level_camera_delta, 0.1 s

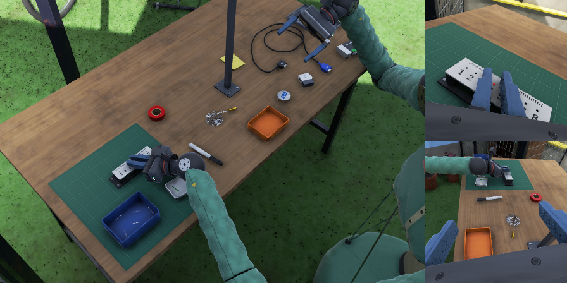R 264 851 1029, -75 39 -53, -65 -31 69, 110. L -242 1094 753, -91 29 30, 32 0 95, 13. Camera 1906, 1 80 61, 100 -1 0

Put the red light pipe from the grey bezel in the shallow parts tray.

R500500500500500500500 L500501500500500500500
